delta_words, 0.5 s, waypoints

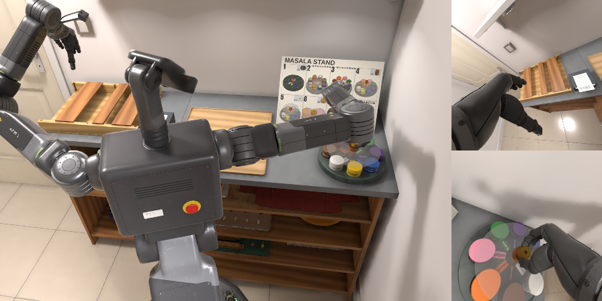R 448 948 1104, 0 100 1, 88 0 -48, 23, tips 14 27 124, 23 65 125, 6 65 125, -10 43 56, -22 42 51. L -538 588 1169, 0 100 1, 18 1 -98, 96, tips 15 12 123, 21 -106 124, 4 -106 125, -13 -107 122, -28 -104 102. Base. Camera 1053, -3 66 75, 100 5 0

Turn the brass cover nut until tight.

R left 1 down 1 away 1 tipnear 1 cw 26 close 15t503515496i499493498m500493497r500500500l500500500 L right 0 B500500500
